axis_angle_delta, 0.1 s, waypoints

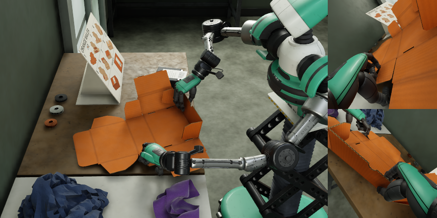R 459 -105 76, 10 7 -99, 97 20 11, 0, tips 16 40 123, 20 53 126, 4 52 124, -12 48 121, -28 50 109. L 654 121 19, 18 -40 -90, -37 82 -44, 34, tips 16 -13 109, 15 -81 111, 6 -43 74, -10 -40 66, -22 -39 60. Base. Camera 919 1228 1011, -23 -80 -56, -96 27 1

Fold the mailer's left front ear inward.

right position: 0.0 0.0 0.1; rotation: -0.65 0.72 -0.27 0.2; thumb: -0.2 2.5 -1.2; index: 0.0 -1.8 -0.8; middle: 0.0 -0.4 -0.2; ring: 0.1 -0.4 -0.2; little: 0.0 0.0 0.0
left position: 0.1 -1.6 0.0; gripper: 3.4; thumb: 0.0 0.0 0.0; index: 0.0 0.0 0.0; middle: 0.0 0.0 0.1; ring: 0.0 0.0 0.0; little: 0.0 0.0 0.1
base: 0.0 0.0 0.0
